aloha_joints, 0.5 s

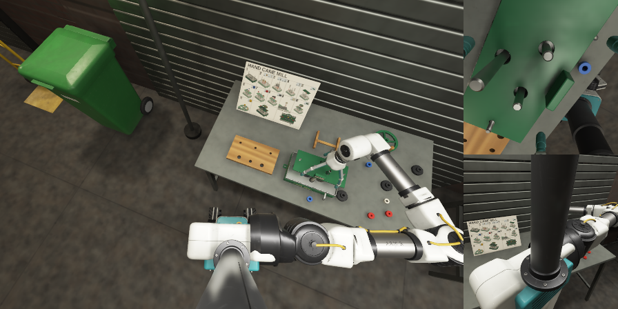R joints 100 96 -111 116 -95 81 41, 330 -438 170, -1 1 -100, -94 34 1, 175, tips 0 -96 199, 84 48 200, -83 48 199. Torso joints 466. Base. Camera 32 -11 1145, 36 2 -93, 3 -100 -1
[1.751, 1.669, -1.933, 2.016, -1.662, 1.419, 0.708, 1.00, 0.000, -0.096, 0.199, 0.084, 0.048, 0.200, -0.083, 0.048, 0.199, 0.466, 0.000, 0.000, 0.000]

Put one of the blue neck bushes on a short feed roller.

[1.818, 1.650, -1.757, 2.023, -1.557, 1.640, 0.517, 0.85, 0.000, -0.078, 0.200, 0.069, 0.040, 0.200, -0.068, 0.039, 0.200, 0.466, 0.000, 0.000, 0.000]
